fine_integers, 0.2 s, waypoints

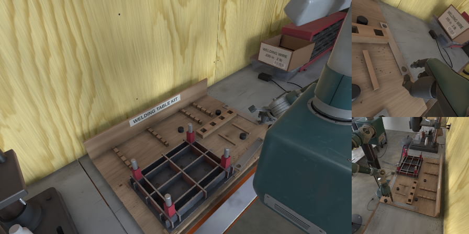R 315 -454 56, 4 -6 -100, 59 -81 7, 0, tips 31 60 113, 24 110 122, 6 41 66, -10 38 59, -22 38 55. Base. Camera 25 371 749, 58 -53 -62, -70 -71 -6
31492,-45400,5568,29190,9510,265,17,3133,6012,11255,2417,10992,12238,570,4066,6620,-983,3755,5901,-2172,3783,5459,0,0,0

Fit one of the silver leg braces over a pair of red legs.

31481,-45404,5562,29190,9510,264,6444,1733,-888,12455,1617,10592,12438,670,4266,7320,-985,3934,6377,-2072,3783,5759,-1,-9,-2
